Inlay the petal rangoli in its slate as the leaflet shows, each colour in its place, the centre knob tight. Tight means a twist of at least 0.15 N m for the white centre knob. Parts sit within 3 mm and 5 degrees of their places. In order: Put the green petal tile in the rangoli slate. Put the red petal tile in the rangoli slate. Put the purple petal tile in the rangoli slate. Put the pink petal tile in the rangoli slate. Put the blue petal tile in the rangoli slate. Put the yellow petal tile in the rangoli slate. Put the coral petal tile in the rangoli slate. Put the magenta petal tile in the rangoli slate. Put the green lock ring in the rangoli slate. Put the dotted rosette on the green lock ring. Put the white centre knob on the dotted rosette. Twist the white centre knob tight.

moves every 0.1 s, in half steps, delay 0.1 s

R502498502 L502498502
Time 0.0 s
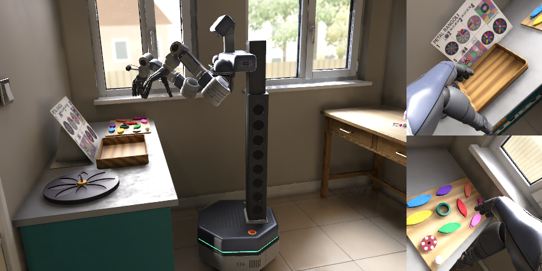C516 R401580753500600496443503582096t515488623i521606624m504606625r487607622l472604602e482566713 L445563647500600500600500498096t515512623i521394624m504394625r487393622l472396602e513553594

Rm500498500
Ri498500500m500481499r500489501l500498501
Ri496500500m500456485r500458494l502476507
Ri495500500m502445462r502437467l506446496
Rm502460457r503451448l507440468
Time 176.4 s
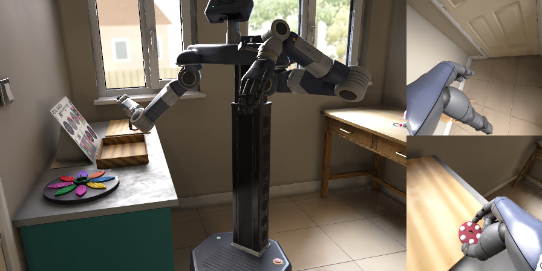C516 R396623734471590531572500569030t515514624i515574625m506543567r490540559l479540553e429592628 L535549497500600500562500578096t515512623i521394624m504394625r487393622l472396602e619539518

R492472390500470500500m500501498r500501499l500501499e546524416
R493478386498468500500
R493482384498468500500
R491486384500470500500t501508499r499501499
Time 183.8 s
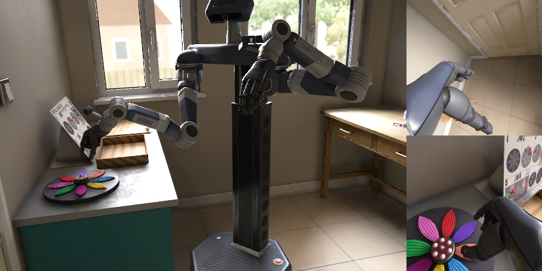C516 R381606565472592472430500571038t515510625i514584625m506543574r490540566l479539559e480596585 L535550496500600500562500578096t515512623i521394624m504394625r487393622l472396602e619539518

hold
Ri501501500
Rt500495500i502507501m499501511
Rt500487501i505514501m498513534
Rt500481499i506518499m499544547
Rt500484498i506512498m501558536
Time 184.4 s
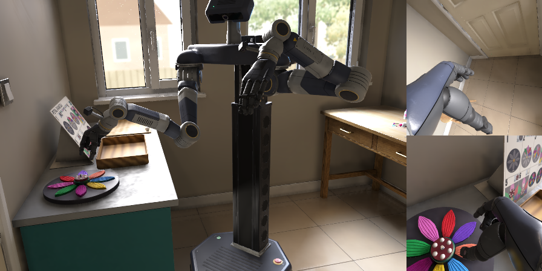C516 R381606565472592472430500571057t515500626i518595627m505549600r490540566l479539559e480596585 L535550496500600500562500578096t515512623i521394624m504394625r487393622l472396602e619539518

Ri504507498m502547514
Rt500496499m501524501
hold
Rm500503500
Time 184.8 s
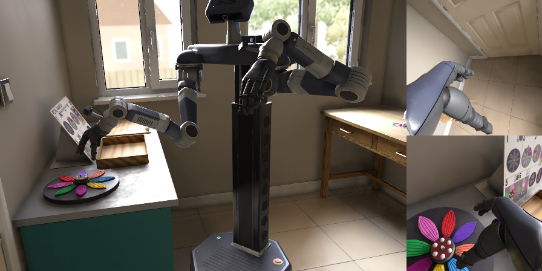C516 R381606565472592472430500571096t515488623i523605624m506605625r490540566l479539559e480596585 L535550496500600500562500578096t515512623i521394624m504394625r487393622l472396602e619539518

R501494506t500508501i501488501m500490500
R502488516500504500500t500511501i501485501m500488500
R507484535502508498500t500513501i500487500m500488500
R510484563501514496500t500512500i500488500m500488500
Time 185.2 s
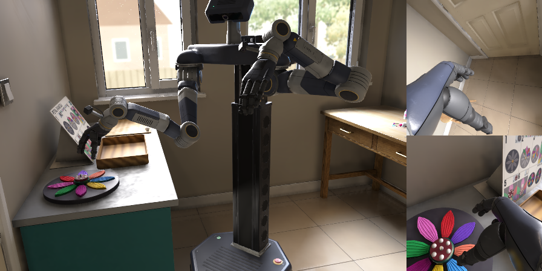C516 R381605567471592473431500572081t515497624i524592625m506596625r490540566l479539559e480596585 L535550496500600500562500578096t515512623i521394624m504394625r487393622l472396602e619539518

R516488591503520496500t500512500i500488500m500488500
R518492609505524495500t500512500i500488500m500488500
R519496617505526493500t500512500i500495500m500489500
R521502618505528491500t500503500i500496500m500495500e495508511
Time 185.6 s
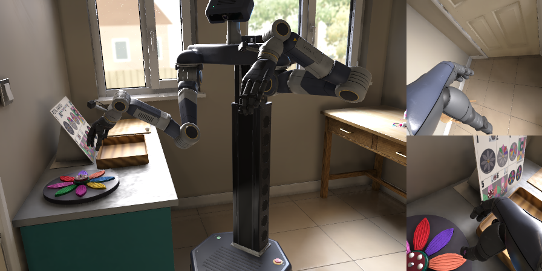C516 R385602587471594480443500582052t515512625i524578625m506581625r490540566l479539559e480598588 L535550496500600500562500578096t515512623i521394624m504394625r487393622l472396602e619539518

R521504618503528492500t500503500m500496500e493508509
R519506619503526494500t500499500i500499500m500499500e487510512
R519506619505526493500t500506499i500497499m500496499r500500499l500500499e482510514
R521506616505528491500t500501500i500499500m500499500r500501500l500500501e477506513
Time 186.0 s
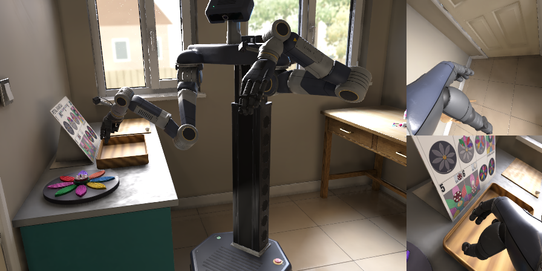C516 R389603613473595488461500592045t515516625i524576625m506576625r490540566l479539559e477600590 L535550496500600500562500578096t515512623i521394624m504394625r487393622l472396602e619539518

R521508616503528492500t500506499i500497500m500497499r500500499l500500499e471504512
R519510619501526492500t500500501i500501500m500501500r500500501l500500501e467504512
R519510619501526492500i500501500e459502513
R519510619503528494500t500498500e455498514
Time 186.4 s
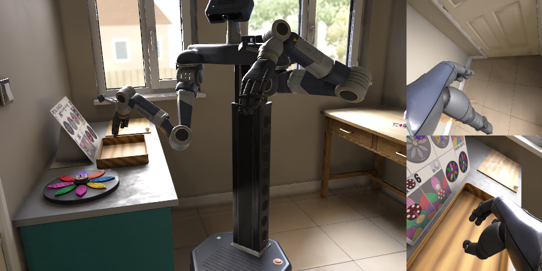C516 R394605639477597495480501598039t515520624i524574625m506574625r490540566l479539559e470601593 L535550496500600500562500578096t515512623i521394624m504394625r487393622l472396602e619539518

R519512619503528494500
R521512616501526492500
R519512617501526492500
R519514619501526492500
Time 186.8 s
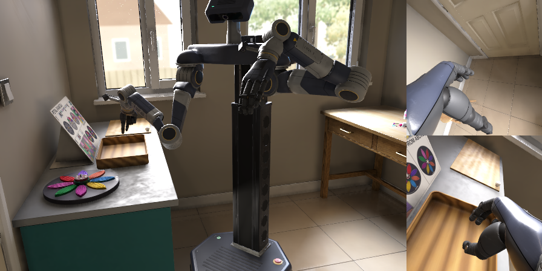C516 R399608664482598500501501600042t515518624i524575625m506575625r490540567l478539560e457600598 L535550496500600500562500578096t515512623i521394624m504394625r487393622l472396602e619539518

R519514619499526492500
R521514618499528494500
R519514617501528494500
R519514617499526492500
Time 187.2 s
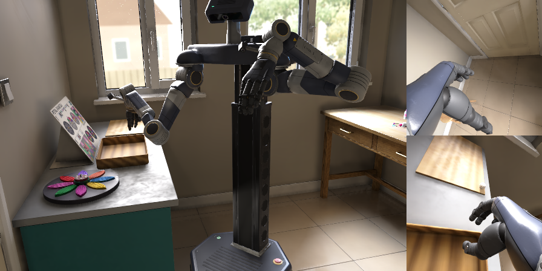C516 R404611690488599502521501598042t515518624i524575625m506575625r490540567l478539560e441596608 L535550496500600500562500578096t515512623i521394624m504394625r487393622l472396602e619539518

R519516619499526492500
R519518619499526494500e441470574
R519518617499526494500
R519518617499526494500
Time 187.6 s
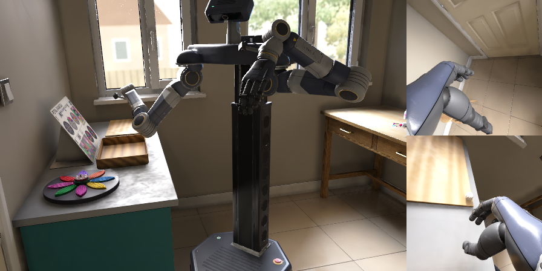C516 R408615716495600501540501592042t515518624i524575625m506575625r490540567l478539560e428589625 L535549497500600500562500578096t515512623i521394624m504394625r487393622l472396602e619539518

R518518611499524494500
R516520597499522496500
R511518573499518496500
R506516546500510498500
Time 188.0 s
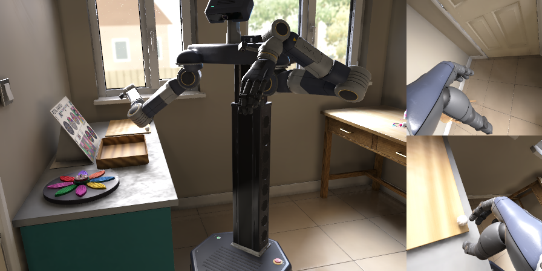C516 R413619738499600500556500583042t515518624i524575625m506575625r490540567l478539560e423584645 L535549497500600500562500578096t515512623i521394624m504394625r487393622l472396602e619539518

R503510524500504500500
hold
hold
hold
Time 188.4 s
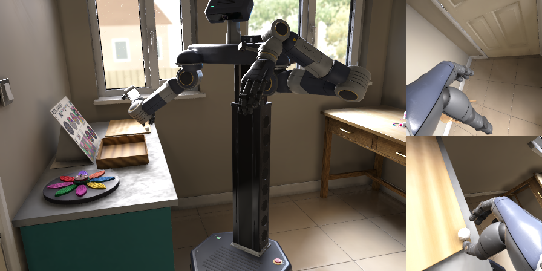C516 R413621743500600499559501581042t515518624i524575625m506575625r490540567l478539560e423583648 L535550497500600500562500578096t515512623i521394624m504394625r487393622l472396602e619539518

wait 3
R502500500
hold
R502500500
hold
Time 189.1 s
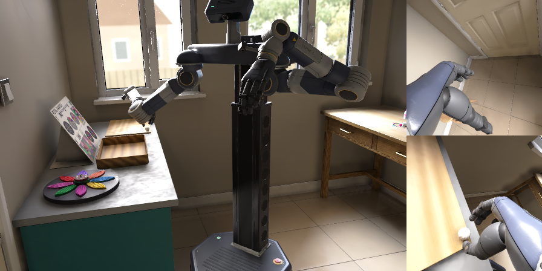C516 R413621743500600500559500581042t515518624i524575625m506575625r490540567l478539560e423583648 L535550497500600500562500578096t515512623i521394624m504394625r487393622l472396602e619539518

hold
R500514500
R500526500502502500500
R500528500
R500522500500500500500t500504500i500496500m500497500
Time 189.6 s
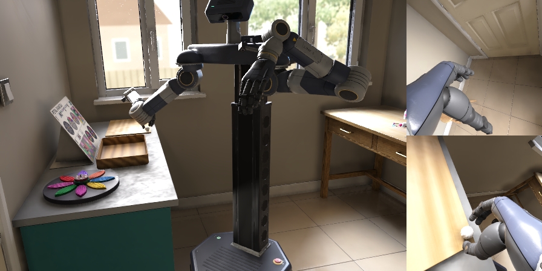C516 R413626742500600500559499581042t515518624i524575625m506575625r490540567l478539560e424585647 L535550497500600500562500578096t515512623i521394624m504394625r487393622l472396602e619539518

R502514502t500512500i500489500m500489500
R502508502t500512500i500489500m500489500
Rt500511500i500488500m500489500
Rt500509500i500495500m500496500
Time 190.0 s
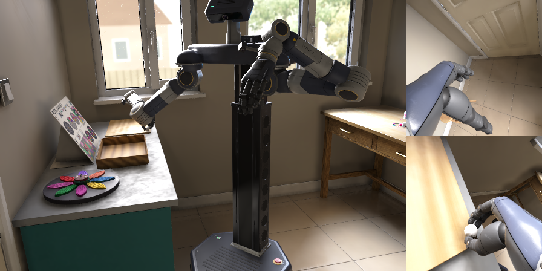C516 R412628742500600500559500581020t515529625i524564626m506564625r490540567l478539560e425586647 L535550497500600500562500578096t515512623i521394624m504394625r487393622l472396602e619539518

Rt500501499i499499499m500500499r500500499
Rt501507497i499498498m500498498r500500498l501500498
R502498502t502512496i499494498m500495498r500500497l501500497
R502486500t502513496m500494498r500500497
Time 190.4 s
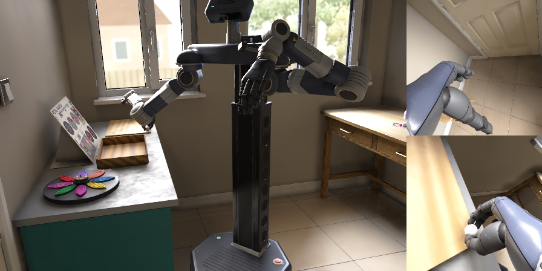C516 R412628742500600500559500581019t515530624i524564625m506564625r490540565l479539558e425586647 L535550497500600500562500578096t515512623i521394624m504394625r487393622l472396602e619539518

R501472494500496500500t501513496i499493498r500500497l501500497e491490489
R496460468500480500500i498492498m500493498r500500497
R490456437500464500500r500500497l500500498
R486460409500450500500r500500497l500500498
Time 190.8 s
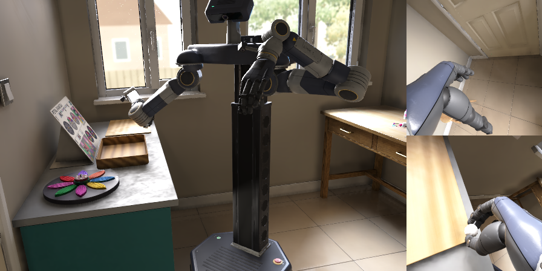C516 R411620735500600500547500588019t515530624i524564625m506563625r490540561l479539555e424586639 L535549497500600500562500578096t515512623i521394624m504394625r487393622l472396602e619539518

R485468395500442500500
R484476389498438500500i499493498r500501497l500501498
R484480389498438500500
R482484391498438500500e559532428
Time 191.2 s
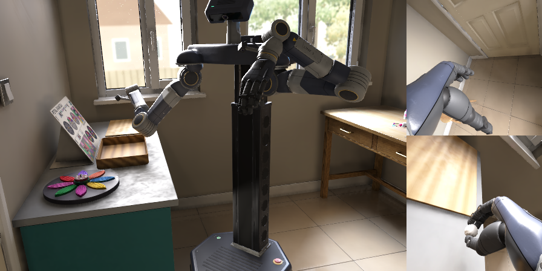C516 R407614711500600501503499600019t515530624i524563625m506563625r490541558l479540553e435595619 L535550496500600500562500578096t515512623i521394624m504394625r487393622l472396602e619539518

R482488389498436500500r500501499l500501499
R482490387498436498500
R482492389498438498500
R480492390498438500500r499501499l500501499
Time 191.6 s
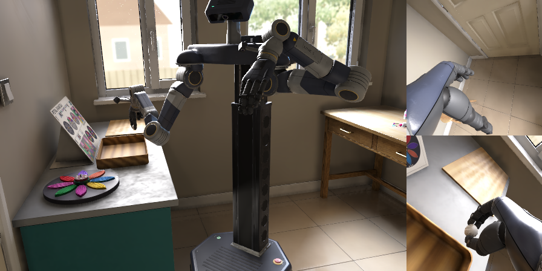C516 R403612687500600501457499590019t515530624i524563625m506563625r490541557l478541552e450602608 L535550496500600500562500578096t515512623i521394624m504394625r487393622l472396602e619539518

R480494390498436500500
R482496389498436498500
R482496389496438499500e547514492
R480496388496438501500e539510493
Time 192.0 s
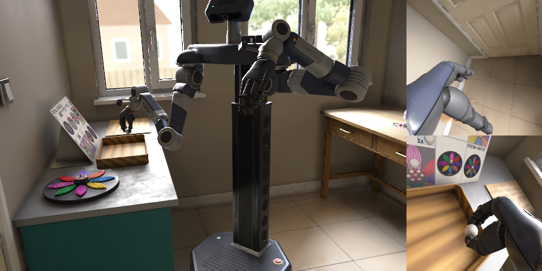C516 R399610662500600501420499560019t515530624i524563625m506563625r490542556l478542551e463607606 L535550496500600500562500578096t515512623i521394624m504394625r487393622l472396602e619539518

R480498388498436500500e532508496
R480500390498436498500e524506499
R480500388498438498500e514502496
R480500388498438498500e507498493
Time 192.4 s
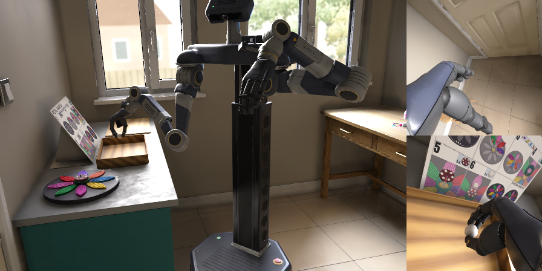C516 R394609638499600501401499516019t515530624i524563625m506563625r490542556l478542551e469608605 L535550496500600500562500578096t515512623i521394624m504394625r487393622l472396602e619539518

R482500389498438498500e499494490
R480500390498436500500e492490487
R480500390498436500500
R480500390498438500500
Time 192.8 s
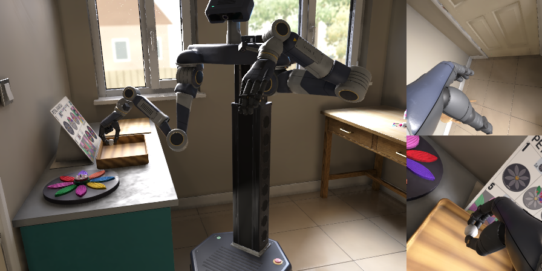C516 R390609613500600501405500468019t515530624i524563625m506563625r490542556l478542551e468607603 L535550496500600500562500578096t515512623i521394624m504394625r487393622l472396602e619539518

R480500390498438498500
R480502392498438498500
R480502392498438500500
R480502392498438500500e466470472
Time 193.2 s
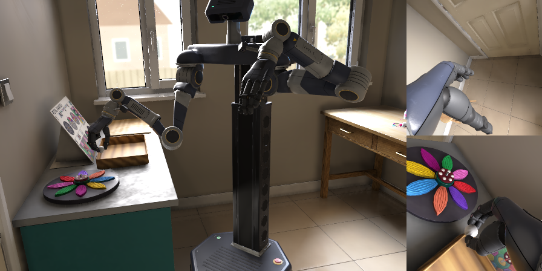C516 R385610588500600500430501428019t515530624i524563625m506563625r490542556l478542551e462602598 L535550496500600500562500578096t515512623i521394624m504394625r487393622l472396602e619539518

R482502389498438500500e464464470
R480504390498438500500e458460475
R480506394498438500500e455456478
R482508404498444500500
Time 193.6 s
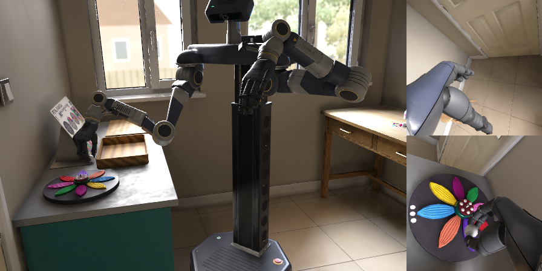C516 R381611564501600500471501404019t515530624i524563625m506563625r490542556l478542551e452593592 L535550496500600500562500578096t515512623i521394624m504394625r487393622l472396602e619539518

R485510417498454500500
R491510443498468502500
R494510467498480502500
R496506486
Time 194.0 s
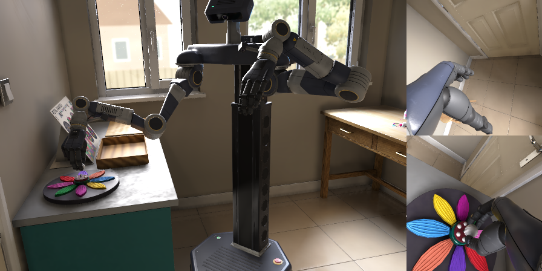C516 R379613550500600500498500400019t515530624i524563625m506563625r490542556l478542551e446586591 L535550496500600500562500578096t515512623i521394624m504394625r487393622l472396602e619539518

R498500498498498500500
hold
hold
hold
hold
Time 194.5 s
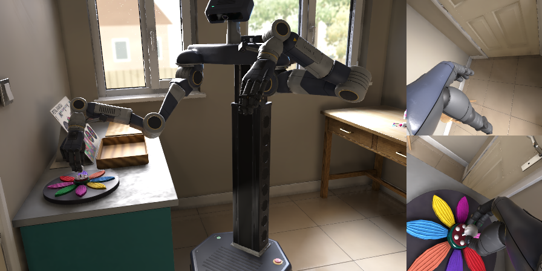C516 R378613549500600499499499400019t515530624i524563625m506563625r490542556l478542551e445586591 L535550496500600500562500578096t515512623i521394624m504394625r487393622l472396602e619539518

R501502504
R501504504
R501506504
R501508504
R501510504
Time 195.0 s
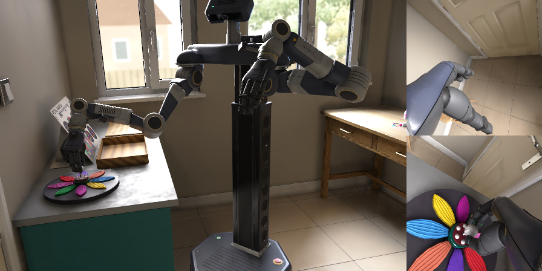C516 R378615550500600500499500400019t515530624i524563625m506563625r490542556l478542551e445587591 L535550496500600500562500578096t515512623i521394624m504394625r487393622l472396602e619539518

R500510502
R502510502t502512497m499493497r500501499
R500500502
R500498502
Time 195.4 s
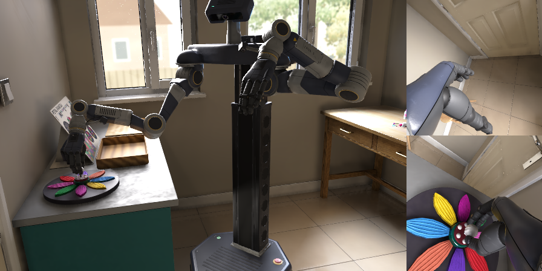C516 R378616550500600499499499400019t515529624i524563625m506563625r490543556l478542551e446587591 L536550497500600500562500578096t515512623i521394624m504394625r487393622l472396602e619539518

hold
hold
hold
hold
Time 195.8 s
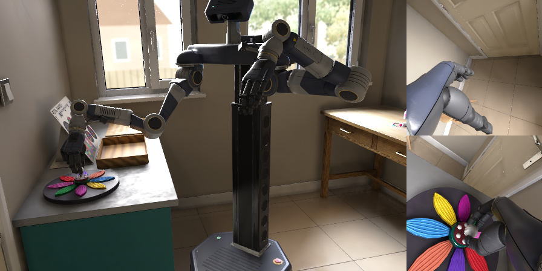C516 R378616550500600500499500400019t516529624i524563625m505562625r490543556l478542551e446587591 L535550496500600500562500578096t515512623i521394624m504394625r487393622l472396602e619539518

hold
R502498502
R502494500
hold
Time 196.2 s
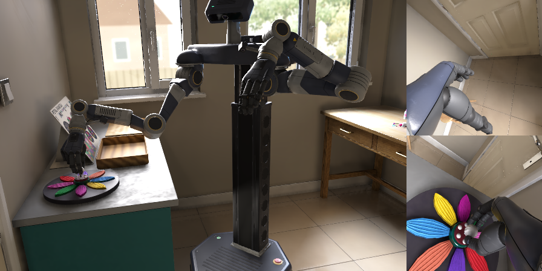C516 R378615550500600500499500400019t516529624i524563625m505562625r490543556l478542551e446587591 L535550496500600500562500578096t515512623i521394624m504394625r487393622l472396602e619539518

Rt500513497m500495498
R500500502
R500504502
R500506502
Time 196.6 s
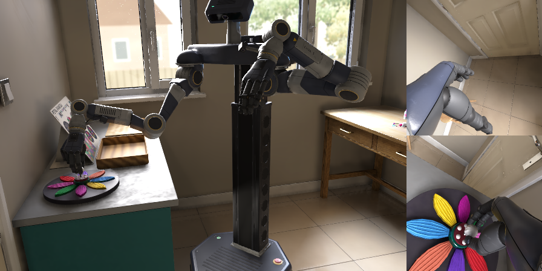C516 R378616549500600500499500400019t515529624i524563625m505563625r490543556l478542551e446587591 L535550496500600500562500578096t515512623i521394624m504394625r487393622l472396602e619539518

R500508502
R500508502
R501508504
R501506504500500502500
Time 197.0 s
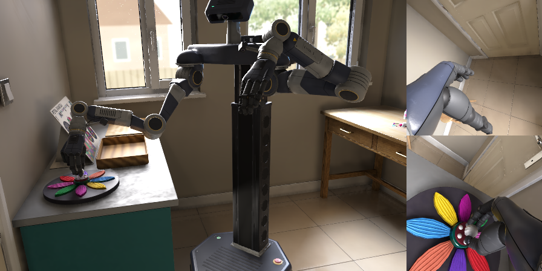C516 R378618549500600500499500400019t515529624i524563625m505563625r490543556l478542551e446588592 L535550496500600500562500578096t515512623i521394624m504394625r487393622l472396602e619539518

hold
hold
R500500502500524500500
R500500502500552500500
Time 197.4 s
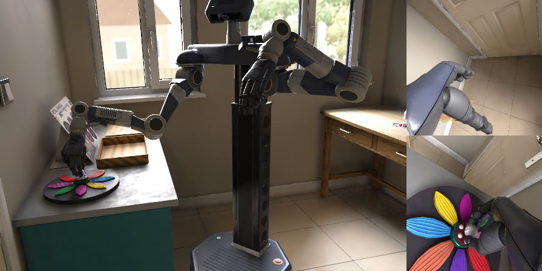C516 R378618549499600500492500400019t514530624i524563625m505563625r490543556l478542551e448589591 L535550496500600500562500578096t515512623i521394624m504394625r487393622l472396602e619539518

R502500502500574500500
R500500502500588500500
R500500502500596500500e569522487
R500500502500596500500
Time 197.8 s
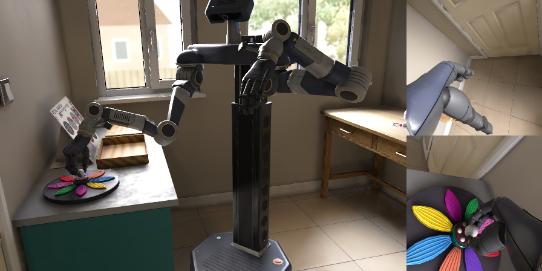C516 R378618549500600500435500424019t514530624i524563625m505563625r490543556l478542551e462595590 L535550496500600500562500578096t515512623i521394624m504394625r487393622l472396602e619539518

R500500502500596500500
R501500504500596500500
R501500504500596500500
R501500504502596500500
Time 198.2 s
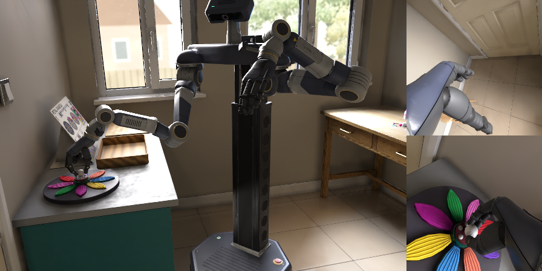C516 R378618549500600500401500486019t514530624i524563625m505564625r490543556l478542551e470594586 L535550496500600500562500578096t515512623i521394624m504394625r487393622l472396602e619539518

R501500504502596500500
R501500504500598500500
R501500504500598500500
R501500504500594498500
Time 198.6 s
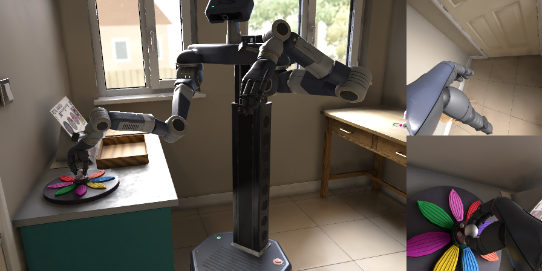C516 R378618549500600500417500556018t514530624i524563625m505563625r490543556l478542551e465584578 L535550496500600500562500578096t515512623i521394624m504394625r487393622l472396602e619539518

R501500504500580498500
R501500504500562500500t501509497i499494498m500495498
R501500504500534500500t500503499i500498499m500498499
R501500504500508500500t500499500i500501500m500501500
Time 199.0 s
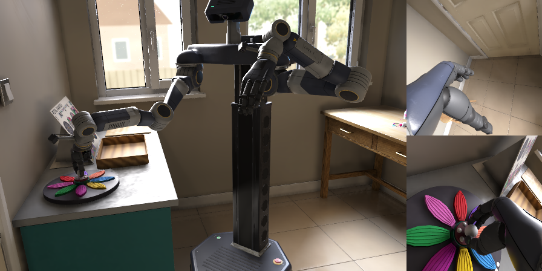C516 R378618549500600501451500587019t514529624i524563625m506563625r490543556l478542551e453571575 L535550496500600500562500578096t515512623i521394624m504394625r487393622l472396602e619539518

R502500504500478498500t500499500i500503500m500503500
R502500504498448498500t500498500i500504500m500504500
R500500502498422500500t500497500i500505500m500505500e568570513
R500498502500406502500t500496500i500505500m500504500r500498504l500498504
